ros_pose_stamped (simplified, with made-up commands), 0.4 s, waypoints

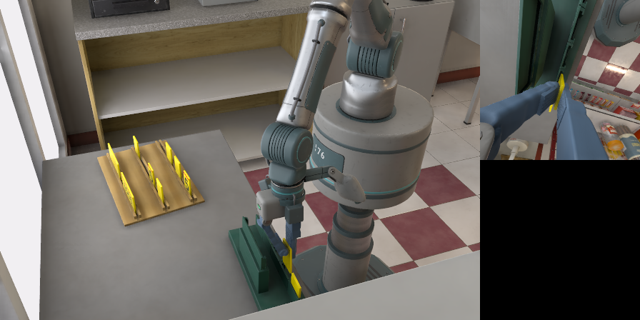R 518 321 113, 3 14 -99, -98 22 0, 3. Camera 952 897 862, -39 -71 -58, -87 49 -1
pose: {position: {x: 0.5180, y: 0.3208, z: 0.1131}, orientation: {x: -0.624, y: 0.778, z: 0.046, w: 0.054}}
gripper: {position: 0.0032}

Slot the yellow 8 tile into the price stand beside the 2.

pose: {position: {x: 0.5196, y: 0.3208, z: 0.1044}, orientation: {x: -0.624, y: 0.778, z: 0.046, w: 0.054}}
gripper: {position: 0.0000}
